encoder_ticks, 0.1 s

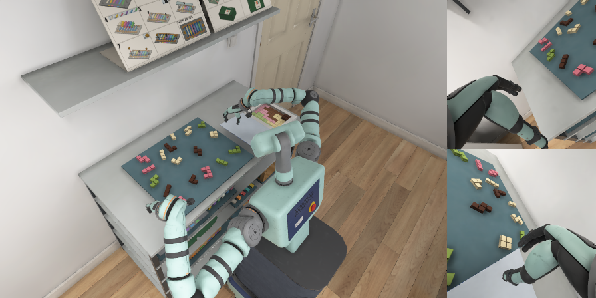R joints 109 85 -71 116 111 -77 58, 540 -197 142, 0 0 -100, 91 41 0, 47, tips 13 9 105, 18 69 105, 4 69 105. L joints -28 84 89 128 138 -117 74, 337 419 197, 0 0 -100, -100 -10 0, 81, tips 13 10 103, 18 -89 104, 3 -90 105. Torso joints 134. Base. Camera -158 653 1134, 45 -51 -74, -73 -69 3
3286,3010,1240,3363,3313,1176,2709,47,13,9,105,18,69,105,4,69,105,1727,3003,3061,3508,3616,711,2886,81,13,10,103,18,-89,104,3,-90,105,134,0,0,2048

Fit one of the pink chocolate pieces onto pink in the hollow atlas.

3292,2925,1224,3292,3321,1218,2606,51,13,8,105,18,71,105,4,72,105,1726,3003,3064,3508,3618,710,2886,81,13,10,103,18,-89,104,3,-90,105,134,0,0,2048
